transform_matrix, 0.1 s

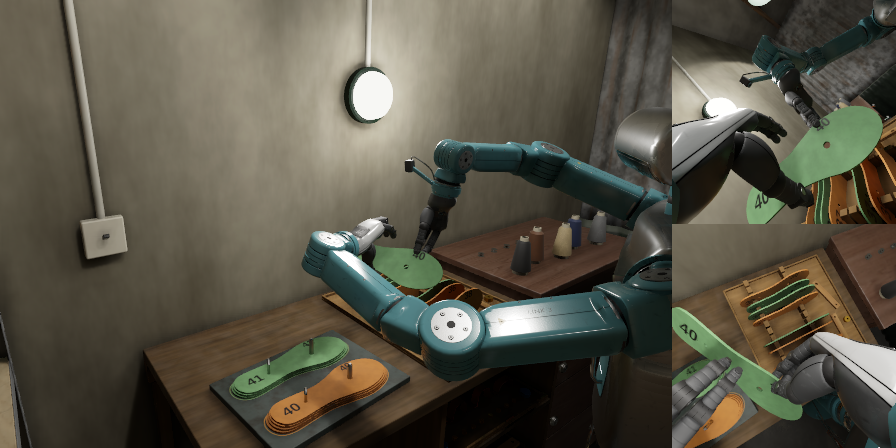R 537 80 237, 7 69 -72, 13 -72 -68, 0, tips 15 40 124, 23 54 126, 7 54 124. L 597 144 238, 8 -71 -70, 1 70 -71, 85, tips 15 3 124, 24 -97 125, 7 -96 125. Base. Camera 115 996 614, 55 -78 -30, -81 -58 0
right matrix: 0.988 0.133 0.074 0.537 0.045 -0.718 0.694 0.080 0.145 -0.683 -0.716 0.237; gripper: 0.000; thumb: 0.015 0.040 0.124; index: 0.023 0.054 0.126; middle: 0.007 0.054 0.124
left matrix: -0.996 0.007 0.084 0.597 -0.055 0.702 -0.710 0.144 -0.064 -0.712 -0.699 0.238; gripper: 0.085; thumb: 0.015 0.003 0.124; index: 0.024 -0.097 0.125; middle: 0.007 -0.096 0.125
base: 0.000 0.000 0.000

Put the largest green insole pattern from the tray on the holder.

right matrix: 0.988 0.133 0.073 0.537 0.045 -0.718 0.694 0.080 0.145 -0.683 -0.716 0.237; thumb: 0.017 0.055 0.118; index: 0.021 0.045 0.122; middle: 0.006 0.049 0.122
left matrix: -0.996 0.015 0.086 0.599 -0.050 0.702 -0.710 0.138 -0.071 -0.712 -0.699 0.233; thumb: 0.016 0.003 0.124
